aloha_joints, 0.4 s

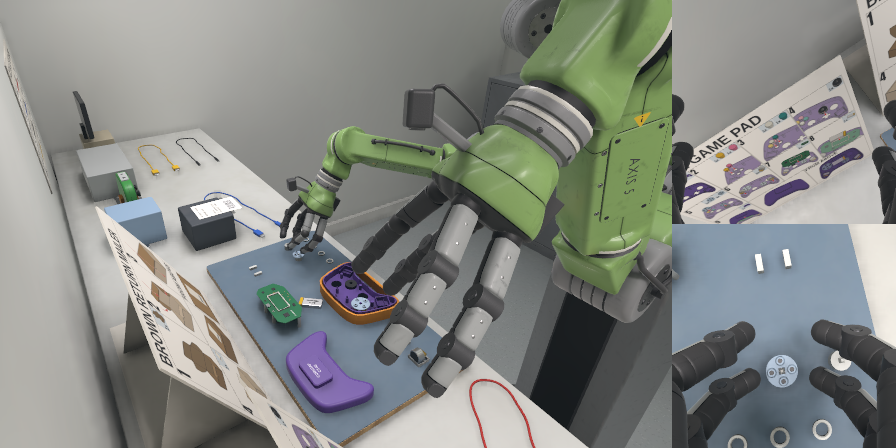R joints 15 -27 62 66 39 -84 86, 557 -263 68, 53 11 -84, 21 -98 0, 36, tips 18 -26 147, 18 26 147, -18 26 147, -18 -25 147. L joints 23 6 59 92 119 159 169, 554 360 401, 64 12 -76, -16 -94 -29, 126, tips 18 74 147, 18 -74 147, -18 -74 147, -18 74 147. Torso joints 762. Base. Camera 654 596 622, -19 -84 -51, -98 22 0
[0.402, 0.111, 1.034, 1.600, 2.075, 2.782, 2.941, 1.00, 0.018, 0.074, 0.147, 0.018, -0.074, 0.147, -0.018, -0.074, 0.147, -0.018, 0.074, 0.147, 0.265, -0.479, 1.078, 1.151, 0.686, -1.467, 1.498, 0.29, 0.018, -0.026, 0.147, 0.018, 0.026, 0.147, -0.018, 0.026, 0.147, -0.018, -0.025, 0.147, 0.762, 0.000, 0.000, 0.000]

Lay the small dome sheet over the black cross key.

[0.402, 0.111, 1.034, 1.600, 2.076, 2.782, 2.941, 1.00, 0.018, 0.074, 0.147, 0.018, -0.074, 0.147, -0.018, -0.074, 0.147, -0.018, 0.074, 0.147, 0.259, -0.477, 1.063, 1.148, 0.672, -1.436, 1.497, 0.28, 0.018, -0.026, 0.147, 0.018, 0.026, 0.146, -0.018, 0.026, 0.147, -0.018, -0.025, 0.146, 0.762, 0.000, 0.000, 0.000]
